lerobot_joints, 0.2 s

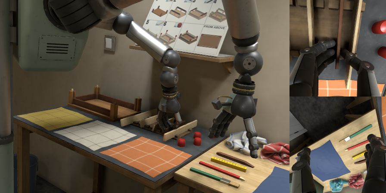R joints -53 133 28 104 -53 16 48, 508 -381 167, 0 0 -100, 0 100 0, 126, tips 0 -75 145, 23 74 147, 0 74 147, -23 74 147. L joints 86 11 -116 77 -64 -12 -87, 601 80 41, 22 11 -97, 43 -91 0, 13, tips 0 16 145, 23 -15 146, 0 -14 146, -23 -14 146. Torso joints 791. Base. Camera -138 -969 480, 48 85 -24, 88 -47 9
{"right_j1.pos": -52.8, "right_j2.pos": 132.5, "right_j3.pos": 27.7, "right_j4.pos": 104.1, "right_j5.pos": -52.6, "right_j6.pos": 15.9, "right_j7.pos": 48.5, "right_grip.pos": 100, "right_thumb_x.pos": 0.0, "right_thumb_y.pos": -75.3, "right_thumb_z.pos": 145.1, "right_index_x.pos": 23.0, "right_index_y.pos": 73.6, "right_index_z.pos": 146.7, "right_middle_x.pos": 0.0, "right_middle_y.pos": 73.6, "right_middle_z.pos": 146.7, "right_ring_x.pos": -23.0, "right_ring_y.pos": 73.6, "right_ring_z.pos": 146.7, "left_j1.pos": 86.4, "left_j2.pos": 10.8, "left_j3.pos": -115.7, "left_j4.pos": 77.4, "left_j5.pos": -64.3, "left_j6.pos": -12.5, "left_j7.pos": -86.9, "left_grip.pos": 10, "left_thumb_x.pos": 0.0, "left_thumb_y.pos": 16.0, "left_thumb_z.pos": 144.9, "left_index_x.pos": 23.0, "left_index_y.pos": -14.6, "left_index_z.pos": 146.2, "left_middle_x.pos": 0.0, "left_middle_y.pos": -14.4, "left_middle_z.pos": 146.2, "left_ring_x.pos": -23.0, "left_ring_y.pos": -14.4, "left_ring_z.pos": 146.4, "t1.pos": 791.0, "forward.pos": 0.0, "left.pos": 0.0, "turn_left.pos": 0.0}

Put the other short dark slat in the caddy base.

{"right_j1.pos": -52.8, "right_j2.pos": 132.5, "right_j3.pos": 27.7, "right_j4.pos": 104.1, "right_j5.pos": -52.6, "right_j6.pos": 15.9, "right_j7.pos": 48.5, "right_grip.pos": 100, "right_thumb_x.pos": 0.0, "right_thumb_y.pos": -75.3, "right_thumb_z.pos": 145.1, "right_index_x.pos": 23.0, "right_index_y.pos": 73.6, "right_index_z.pos": 146.8, "right_middle_x.pos": 0.0, "right_middle_y.pos": 73.6, "right_middle_z.pos": 146.8, "right_ring_x.pos": -23.0, "right_ring_y.pos": 73.6, "right_ring_z.pos": 146.8, "left_j1.pos": 86.3, "left_j2.pos": 10.9, "left_j3.pos": -115.4, "left_j4.pos": 76.9, "left_j5.pos": -64.3, "left_j6.pos": -11.4, "left_j7.pos": -87.4, "left_grip.pos": 10, "left_thumb_x.pos": 0.0, "left_thumb_y.pos": 16.6, "left_thumb_z.pos": 144.4, "left_index_x.pos": 23.0, "left_index_y.pos": -14.7, "left_index_z.pos": 146.2, "left_middle_x.pos": 0.0, "left_middle_y.pos": -14.5, "left_middle_z.pos": 146.2, "left_ring_x.pos": -23.0, "left_ring_y.pos": -14.0, "left_ring_z.pos": 145.7, "t1.pos": 791.0, "forward.pos": 0.0, "left.pos": -0.1, "turn_left.pos": 0.0}
